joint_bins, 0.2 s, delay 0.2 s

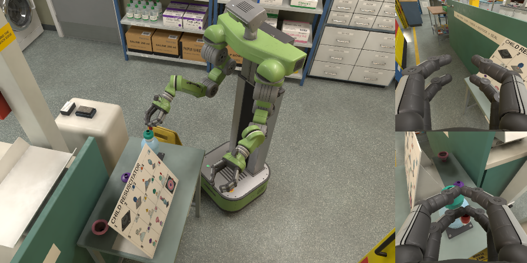R joints -9 -39 85 86 31 -86 110, 573 -96 243, 84 22 -50, 27 -96 1, 0, tips 19 -6 146, 18 6 147, -18 12 146, -18 0 143. L joints 34 -21 86 75 44 -81 99, 582 444 360, 93 24 -27, 25 -97 0, 29, tips 19 23 146, 18 -22 146, -18 -23 146, -18 23 147. Torso joints 585. Base. Camera 1048 919 1392, -41 -53 -74, -80 61 0

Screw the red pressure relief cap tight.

129 128 132 128 130 123 130 1 128 128 128 128 129 128 128 129 128 128 127 128 128 127 128 129 128 128 128 60 128 128 128 128 128 128 128 128 128 128 128 128 128 128 128 128
